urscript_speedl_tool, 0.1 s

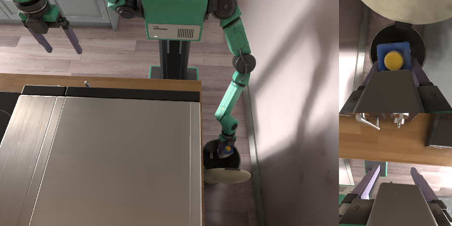R -316 486 429, 0 100 0, -100 0 5, 80. L 317 1169 288, 8 92 -39, -98 0 -20, 55. Camera 1632, 0 91 41, 100 0 0

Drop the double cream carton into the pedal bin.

speedl(in_tool([-0.001, 0.002, 0.070, 0.00, 0.00, 0.00]), a=5) # right
rq_move(0) # right
speedl(in_tool([-0.021, -0.001, 0.070, 0.00, 0.00, 0.00]), a=5) # left
rq_move(88) # left
